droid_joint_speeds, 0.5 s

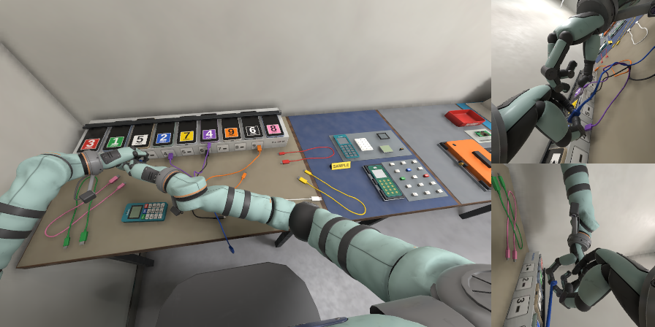R joints 48 1 -56 89 -11 -34 22, 478 230 907, 77 38 -52, 1 80 60, 11, tips 14 23 91, 15 56 92, 5 36 63. L joints 21 53 -9 104 107 -57 -35, 514 245 873, 33 -30 -90, -44 79 -43, 0, tips 15 -28 90, 16 -43 91, 6 -37 53. Torso joints 217. Base. Head -9 46. Camera 152 -9 1329, 57 -11 -82, -15 -99 3

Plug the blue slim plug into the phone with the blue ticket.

[0.02, -0.01, 0.01, -0.06, -0.01, 0.04, 0.00, 0.87, 0.000, 0.000, 0.000, 0.000, 0.000, 0.000, 0.000, 0.000, 0.000, 0.38, -0.30, 0.03, -0.89, 1.37, -1.09, -0.87, 1.00, 0.000, 0.000, 0.000, 0.000, 0.000, 0.000, 0.000, 0.000, 0.000, 0.000, 0.000, 0.000, 0.000, 0.00, 0.00]
